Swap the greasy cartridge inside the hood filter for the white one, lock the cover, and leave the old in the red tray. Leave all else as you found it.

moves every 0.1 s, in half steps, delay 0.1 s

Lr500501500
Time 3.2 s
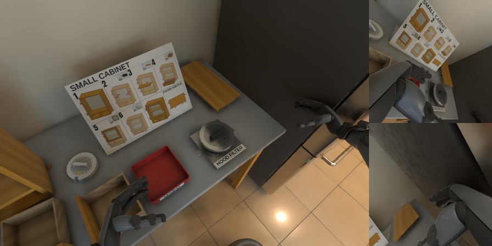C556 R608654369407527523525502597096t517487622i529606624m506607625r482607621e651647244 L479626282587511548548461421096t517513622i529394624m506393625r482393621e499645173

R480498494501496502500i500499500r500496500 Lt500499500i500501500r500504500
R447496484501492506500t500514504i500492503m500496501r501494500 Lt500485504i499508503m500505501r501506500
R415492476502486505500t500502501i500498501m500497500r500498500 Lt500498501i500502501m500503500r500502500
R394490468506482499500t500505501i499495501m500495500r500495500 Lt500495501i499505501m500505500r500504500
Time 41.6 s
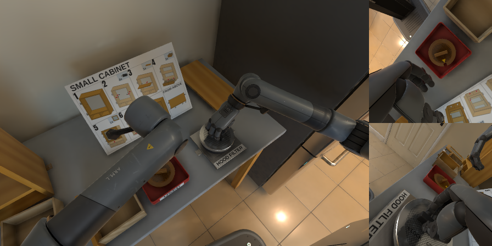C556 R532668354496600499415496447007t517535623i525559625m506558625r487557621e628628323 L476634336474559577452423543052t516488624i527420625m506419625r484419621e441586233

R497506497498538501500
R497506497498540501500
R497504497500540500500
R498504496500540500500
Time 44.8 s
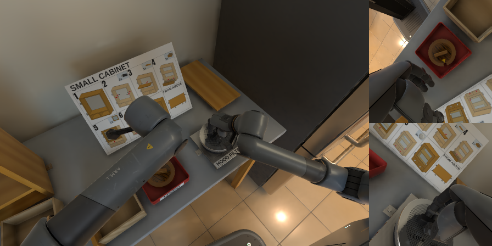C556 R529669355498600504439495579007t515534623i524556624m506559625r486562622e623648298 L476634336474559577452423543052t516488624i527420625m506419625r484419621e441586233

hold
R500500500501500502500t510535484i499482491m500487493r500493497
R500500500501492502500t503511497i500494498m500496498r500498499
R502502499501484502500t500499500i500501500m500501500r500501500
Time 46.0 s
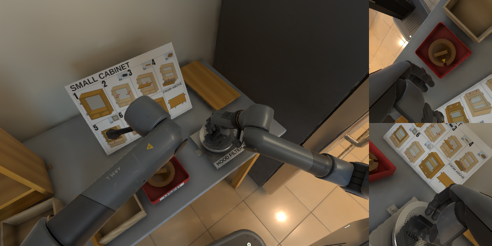C556 R529663354497600504427495568026t516524623i525568624m506567624r485569621e626645302 L476634336474559577452423543052t516488624i527420625m506419625r484419621e441586233

R533428516514516516500t501497500i500503500m500505500
R556440528523528527500i500503501m500504500r500502500
R572456534531536535500t500496500i500504500m500504500r500503500
R580464537535540539500m500504500r500503500
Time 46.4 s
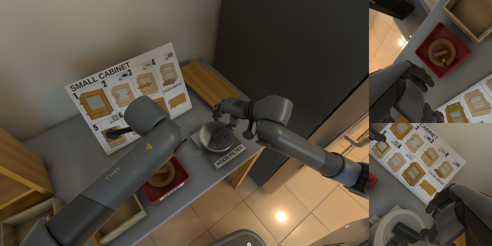C556 R537648359484597519440475576033t517522623i526571624m506572624r485572621e635647294 L476634336474559577452423543052t516488624i527420625m506419625r484419621e441586233

R583468540537542540500t500495500i500505500m500505500r500505500
R580468539537542539500t500497500i500503500m500503500r500503500e519520389
R575472537536540537500t500495500i500505500m500504500r500505500e494518391
R568476536533538536500i500503500r500503500e468518398
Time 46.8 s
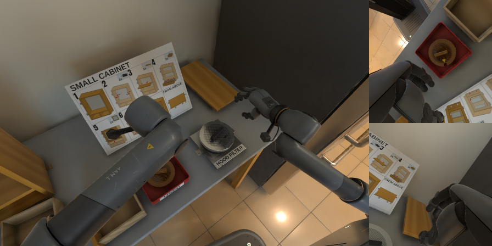C556 R555640369468580551477441578042t517518623i526576624m506576624r485576621e639652271 L476634336474559577452423543052t516488624i527420625m506419625r484419621e441586233

R557480530528532529500t500496500i500504500m500504500r500504500
R543486523522524521500e462508443
R529492516515516515500t500498500r500502500e480502469
R517498510509510511500m500501500e492500486
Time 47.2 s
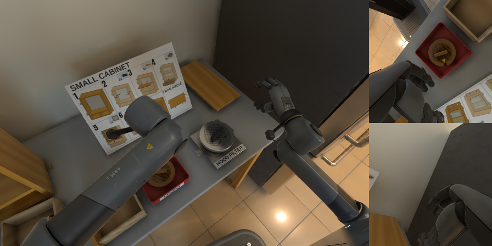C556 R566635375468562572505426567050t517514623i527580624m506580624r484580621e632653259 L476634336474559577452423543052t516488624i527420625m506419625r484419621e441585233

R509500505
hold
hold
hold
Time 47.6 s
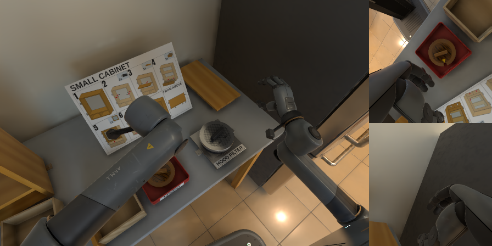C556 R567634376468558574510424564051t516513623i527580624m506581624r484581621e632653258 L476634336474559577452423543052t516488624i527420625m506419625r484419621e441586233

hold
hold
hold
hold
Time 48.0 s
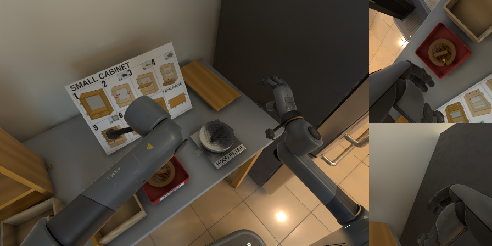C556 R567634376468558574510424564051t516513623i527580624m506581624r484581621e632653258 L476634336474559577452423543052t516488624i527420625m506419625r484419621e441586233

hold
hold
hold
hold
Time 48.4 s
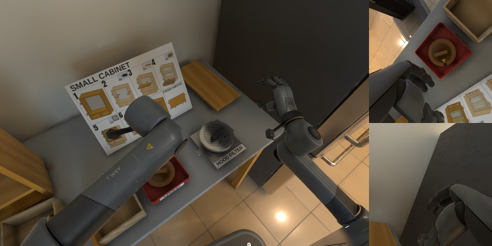C556 R567634376468558574510424564051t516513623i527580624m506581624r484581621e632653258 L476634336474559577452423543052t516488624i527420625m506419625r484419621e441586233

done
